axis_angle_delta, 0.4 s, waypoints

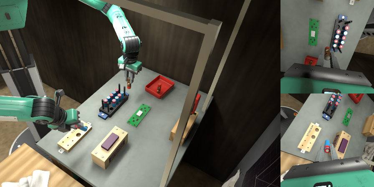R 486 211 173, -18 46 -87, 34 86 39, 20. L 311 520 190, -1 -1 -100, -84 -55 1, 20. Camera 1068 178 903, -63 34 -70, 43 90 6

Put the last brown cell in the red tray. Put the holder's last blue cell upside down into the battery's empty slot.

right position: 5.8 -0.1 3.1; rotation: 0.90 0.41 -0.17 25.9; gripper: 0.1
left position: -2.5 14.7 -2.6; rotation: 1.00 0.07 -0.01 0.3; gripper: 0.0
